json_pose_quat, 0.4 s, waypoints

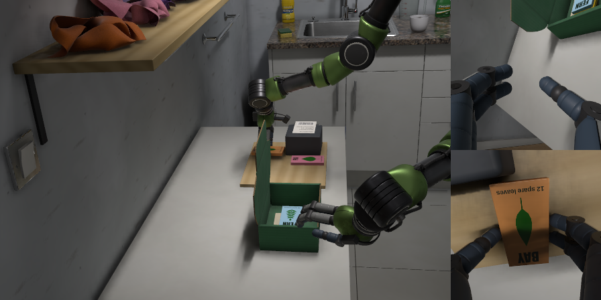R 490 -487 41, 0 0 -100, 37 93 0, 55, tips 0 -37 145, 12 35 147, -12 34 147. L 508 293 201, 59 -71 -39, -60 -6 -80, 31, tips 0 25 145, 12 -24 147, -12 -24 147. Base. Camera 719 1266 822, -4 -91 -40, -99 8 -8
{"right": {"position": [0.490, -0.487, 0.041], "rotation": [0.001, -0.186, -0.983, -0.001], "gripper": 0.055, "thumb": [0.000, -0.037, 0.145], "index": [0.012, 0.035, 0.147], "middle": [-0.012, 0.034, 0.147]}, "left": {"position": [0.508, 0.293, 0.201], "rotation": [0.048, -0.474, 0.685, -0.551], "gripper": 0.031, "thumb": [0.000, 0.025, 0.145], "index": [0.012, -0.024, 0.147], "middle": [-0.012, -0.024, 0.147]}, "base": [0.000, 0.000, 0.000]}

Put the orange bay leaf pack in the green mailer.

{"right": {"position": [0.488, -0.415, 0.104], "rotation": [0.001, -0.113, -0.994, 0.000], "gripper": 0.045, "thumb": [0.000, -0.030, 0.144], "index": [0.012, 0.030, 0.146], "middle": [-0.012, 0.029, 0.146]}, "left": {"position": [0.508, 0.294, 0.201], "rotation": [0.048, -0.474, 0.684, -0.552], "gripper": 0.032, "thumb": [0.000, 0.025, 0.146]}}
